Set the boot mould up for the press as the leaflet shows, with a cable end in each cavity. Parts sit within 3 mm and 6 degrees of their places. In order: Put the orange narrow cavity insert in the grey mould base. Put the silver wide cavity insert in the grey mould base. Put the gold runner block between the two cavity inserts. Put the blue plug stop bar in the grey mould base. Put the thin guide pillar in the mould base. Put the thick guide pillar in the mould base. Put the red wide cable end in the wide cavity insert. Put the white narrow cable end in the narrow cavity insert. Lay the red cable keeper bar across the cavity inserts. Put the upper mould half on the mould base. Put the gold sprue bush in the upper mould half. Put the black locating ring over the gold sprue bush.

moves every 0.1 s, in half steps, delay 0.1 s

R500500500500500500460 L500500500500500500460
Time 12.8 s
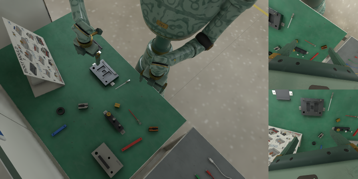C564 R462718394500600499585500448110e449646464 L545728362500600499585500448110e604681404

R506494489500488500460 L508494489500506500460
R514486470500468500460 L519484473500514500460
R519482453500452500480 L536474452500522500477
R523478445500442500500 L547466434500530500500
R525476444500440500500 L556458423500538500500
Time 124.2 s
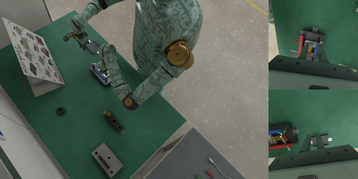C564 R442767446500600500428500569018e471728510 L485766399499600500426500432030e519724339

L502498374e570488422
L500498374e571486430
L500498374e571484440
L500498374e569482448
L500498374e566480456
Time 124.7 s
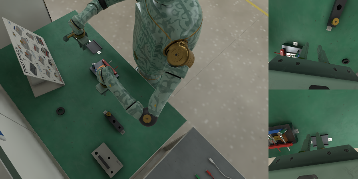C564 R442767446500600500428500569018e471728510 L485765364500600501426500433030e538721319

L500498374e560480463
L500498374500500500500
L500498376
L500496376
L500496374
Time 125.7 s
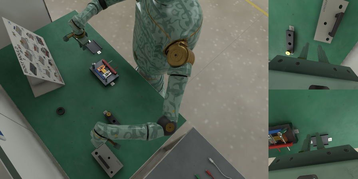C564 R442767446500600500428500569018e471728510 L485763294500600501426501433030e557710306

L499506400498498502500
L497512422
L498518447
L500520469
L498512487
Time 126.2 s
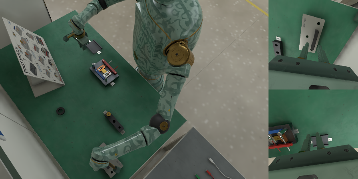C564 R442767446500600500428500569018e471728510 L486767272500600501427501432030e549709308

L498504498
hold
hold
hold
hold
hold
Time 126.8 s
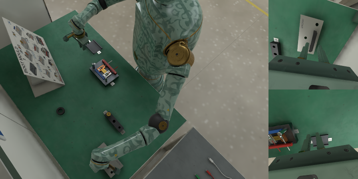C564 R442767446500600500428500569018e471728510 L485768271500600500427500432030e548710308

L500516500500502500510
L498536500
L500544500498500500500
L500542500
L502536500
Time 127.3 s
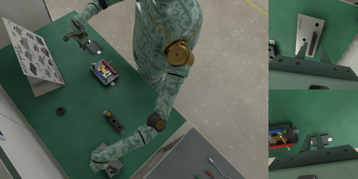C564 R442767446500600500428500569018e471728510 L485776271500600500426500432040e546712310

L502526500
L500512500
hold
hold
hold
L502500500500500500460
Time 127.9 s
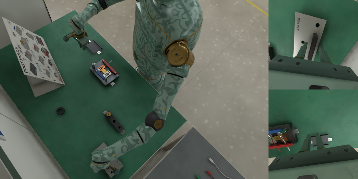C564 R442767446500600500428500569018e471728510 L485780271500600500426500433040e544714312

hold
hold
hold
L498498500
L498490500
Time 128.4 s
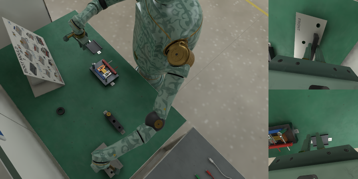C564 R442767446500600500428500569018e471728510 L485780271500600500426500433014e544714311

L498478502
L499460518
L496448540
L495452566
L493452588
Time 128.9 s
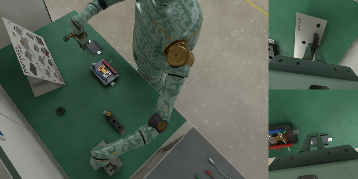C564 R442767445500600500428500569018e471728510 L485776274500600499426499432014e549713310

L491460600
L488470604
L490476604
L490476604
L490476606
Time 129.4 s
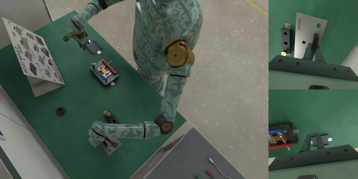C564 R442767446500600500428500569018e471728510 L482767301500600499426499432014e554713308

L490476606e477512512
L490476604e473512515
L490476606e465504514
L490474606e459500514
L490474606e454500518
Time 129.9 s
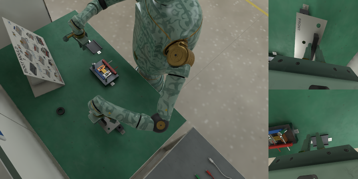C564 R442767446500600500428500569018e471728510 L479763329500600499426499432014e549716311

L488476606e449500523
L490476606e444498526
L490476604e441494529
L490476604
L490476604
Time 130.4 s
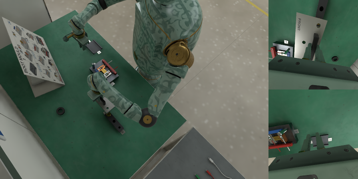C564 R442767446500600500428500569018e471728510 L476759358500600499427499432014e535716318

L492476602
L490476602
L490476602e438492559
L492480602e442496566
L493488600e448496567
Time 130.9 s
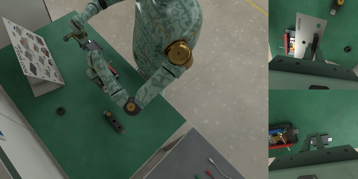C564 R442767446500600500428500569018e471728510 L473754386500600499426499432014e517714331

L493504588e461504564
L495516570e477514557
L498524542e493520537
L501524518e502520519
L503514505e505512507
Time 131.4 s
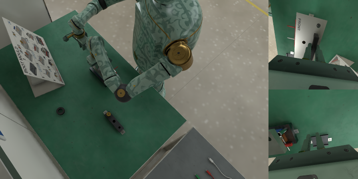C564 R442767446500600500428500569018e471728510 L470757406500600500426499432014e509717347

Le502500500
hold
hold
hold
hold
hold
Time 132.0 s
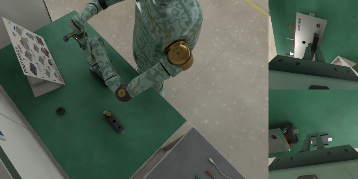C564 R442767446500600500428500569018e471728510 L470761408500600500426500432014e510719348

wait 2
L502496502
L503500505503498496500
L505500505
L504498503500500498500
L502498500
L502498500
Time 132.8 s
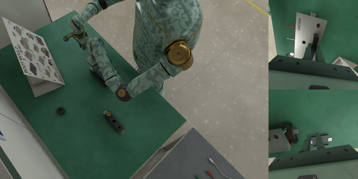C564 R442767446500600500428500569018e471728510 L471762408501600500427501432014e510719349

L502500500
L502502500
L502502500
L502502500
L502504500
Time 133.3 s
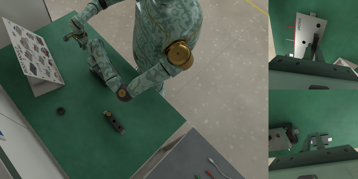C564 R442767446500600500428500569018e471728510 L471764408501600500427501432014e511721349

L502504500
L502502500
L502502500
L502502500
L502502502
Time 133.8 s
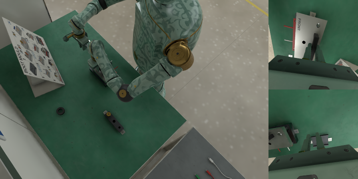C564 R442767446500600500428500569018e471728510 L471767408501600500427501432014e512723349

L502502502
L502504500
L502504500
L502502500
L502504500
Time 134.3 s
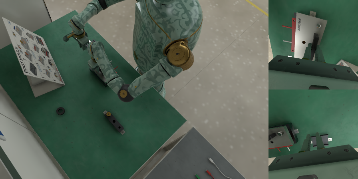C564 R442767446500600500428500569018e471728510 L471770408500600500427501432014e513724350

hold
hold
L500492500500500498500
hold
hold
hold
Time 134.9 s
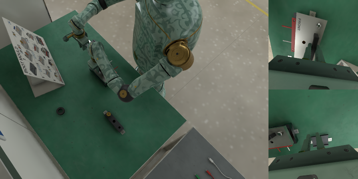C564 R442767446500600500428500569018e471728510 L470770408501600501427501432014e513724350

L502500502500500502520
L502504502
L504508501500500498500
hold
L502504498
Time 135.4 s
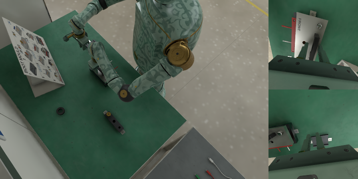C564 R442767446500600500428500569018e471728510 L471771408500600500427501432034e513725350

hold
L502498500
L505482497500506500500
L508460491500512500500
L524452470500518500500
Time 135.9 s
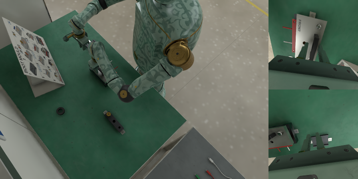C564 R442767446500600500428500569018e471728510 L471769408501600501425501434034e513724349

L547454446500524500500
L564470423500530500500e544488419
L575490409500534498500e569502416
L570504400498534498500e585508417
L558508391498534498500e596506423
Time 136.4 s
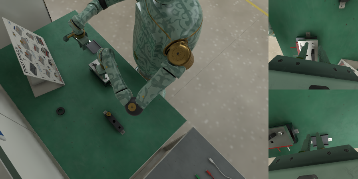C564 R442767446500600500428500569018e471728510 L486761389500600501410500456034e522720331

L539510383500534498500
L519512379500534498500
L501514380498534498500
L484514383498534500500e560496473
L481514399500530500500e546502484
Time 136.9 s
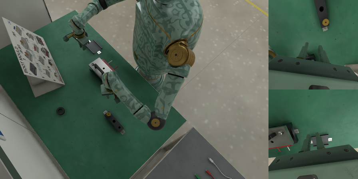C564 R442767446500600500428500569018e471728510 L492764357501600500401501487034e547719314

L484518415500524500500e532504492
L487524438498516502500
L493526462498508502500
L498518481
L499508496
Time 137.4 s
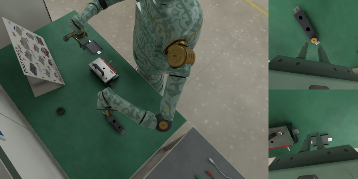C564 R442767446500600500428500569018e471728510 L489769340501600500400501504034e555721312

hold
hold
L500498500
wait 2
L502502500500500500512
L500506500
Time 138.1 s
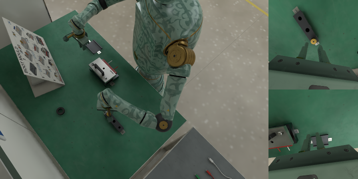C564 R442767446500600500428500569018e471728510 L489770339500600499400500504034e555721313

L498518500
L496530499
L498540500
L500544500502500502500
L500536500
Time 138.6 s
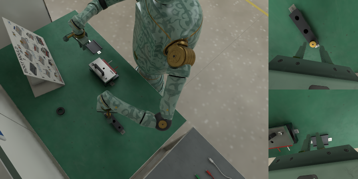C564 R442767446500600500428500569018e471728510 L488778339501600500400501504046e556724315

L500524500
L500512500
hold
hold
L502498500500500500460
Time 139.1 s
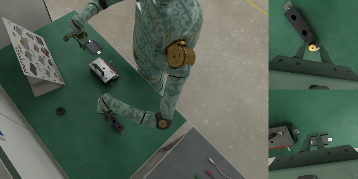C564 R442767446500600500428500569018e471728510 L488783339500600500400500504046e557727317

L502500500500500500460
L500500500500500500469
hold
R500498502 L500498502
R502488513 L500490502
R502478523500502502500 L500480500
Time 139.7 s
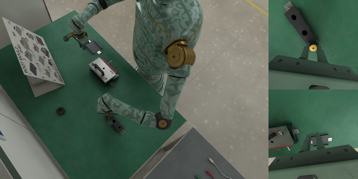C564 R442767446500600500428500569018e471728510 L488783339500600500400500504025e557727317

R501476527 L500472500
R502478523 L502468502500502500500
R502488513 L505460517500506500500
R501496504 L511452539500512500500
L517454571500524498500e477496502
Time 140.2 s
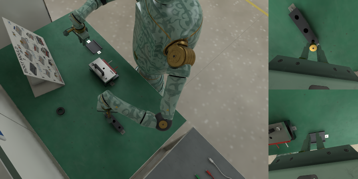C564 R442762451499600500428499570018e470724516 L488775340499600500400499506025e556724314

L524460598500532498500e465504512
L527466615500538498500e453506519
L530470620500540498500e444506528
L530472620500540500500
L529474616502540500500
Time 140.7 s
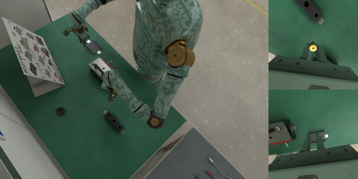C564 R442762451499600500428499570018e470724516 L494765367500600500406500535025e546724318

L525478603502534498500
L522482586500528498500
L518484565500522500500
L514488545502516500500e468502528
L506494524e484506517
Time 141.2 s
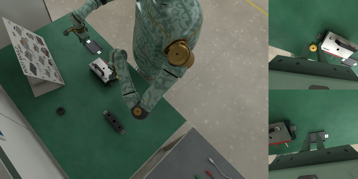C564 R442762451499600500428500570018e470724516 L500759392500600499421500561025e528723328

L502498509e495502507
Le500500502
hold
hold
B503497496
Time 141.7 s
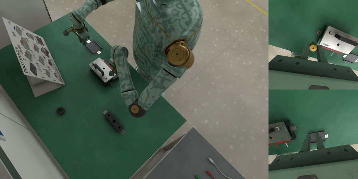C564 R442762451499600500428500570018e470724516 L501759395500600500423500563025e526723330

B509491489
B515485482
B519481477
B522479474
B522479474
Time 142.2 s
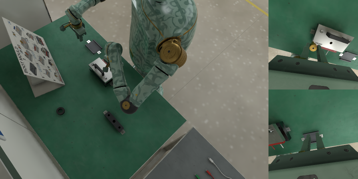C564 R435762461499600500432499573018e467724524 L491759402500600500426500567025e513723336

B519481477
B516484481
B511489487
hold
R505498497500500500500
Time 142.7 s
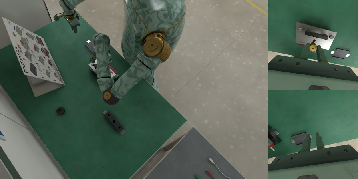C564 R425762477500600500438500578018e462724537 L477759413500600500431500573025e493723345

R505496497
hold
hold
hold
hold
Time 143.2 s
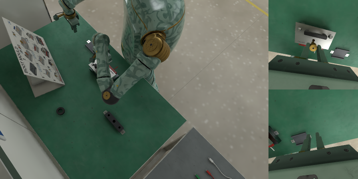C564 R425762477500600500438500579018e462724538 L477759413500600500432500573025e493723346

L502510498
L504520501
L504522501
L502518500
L502510498
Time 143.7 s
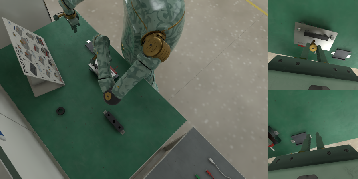C564 R426762477500600500438500579018e462724538 L477762413500600500432500573025e496726346

hold
hold
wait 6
L500500502
L497504504
L497506504
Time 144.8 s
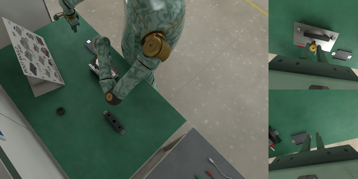C564 R426762477500600500438500579018e462724538 L477764413500600500432500573025e497728346

L497506504502500502500
L499504504
L500504502
L500506500
L502506500
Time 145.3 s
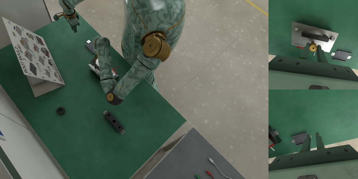C564 R426762477500600500438500579018e462724538 L476766414499600501431499573025e498729347

L502506500
L500508500
L500508500
L502508500
L502510500
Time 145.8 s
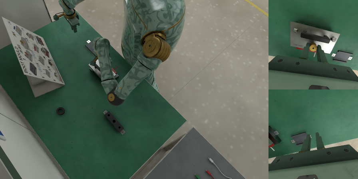C564 R426762477500600500438500579018e462724538 L476768414499600501431499573025e499731347

L500510500
L500510500
L502510500
L502508500
L500508500
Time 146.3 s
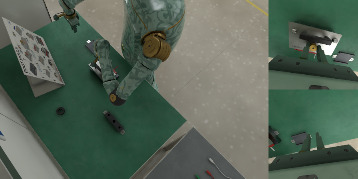C564 R426762477500600500438500579018e462724538 L476771414499600501431499573025e502733348

L500510500
L500510500
L500508500
hold
hold
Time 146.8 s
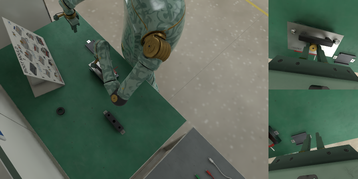C564 R426762477500600500438500579018e462724538 L476773414499600501431499573025e503735348

L500498500
hold
hold
hold
L500500502500500500517
hold
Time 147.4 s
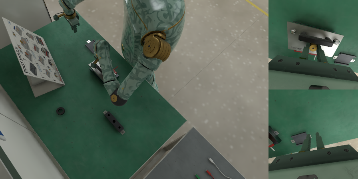C564 R426762477500600500438500579018e462724538 L476773414499600501431499573025e503735348

L500502502
hold
hold
hold
L502494500
L502486500
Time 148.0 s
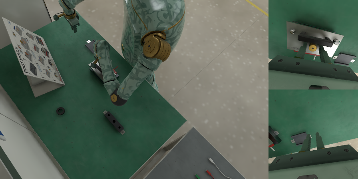C564 R426762477500600500438500579018e462724538 L476774414499600501431499573042e503735348

L498474498
L495452493500496500500
L485434483500488500500
L463428458498480500500e466436465
L441442436498474500500e490446457
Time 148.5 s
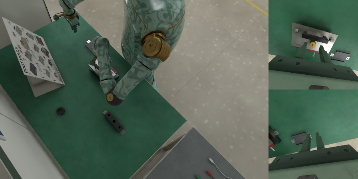C564 R426762477500600500438500579018e462724538 L475763412499600501429498570042e496727345

L424478418500472498500e516472458
L416508408500470498500e531496467
L415524404500470500500e530510479
L414528406498470502500e522512490
L414530406498472502500e510512500
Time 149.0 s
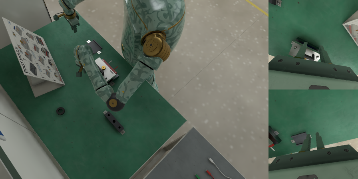C564 R426762477500600500438500579018e462724538 L455759390500600501413499549042e500720336

L414530406500472502500e501510506
L415530404498470502500e489506514
L416530406498470502500
L418532409498472502500
L423532414498474502500
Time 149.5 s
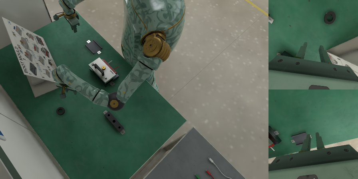C564 R426762477500600500438500579018e462724538 L434766367501600500403500526042e498722338

L434532428498478502500
L449532445497482504500
L466532463497490504500
L482526478497496504500
L493514493
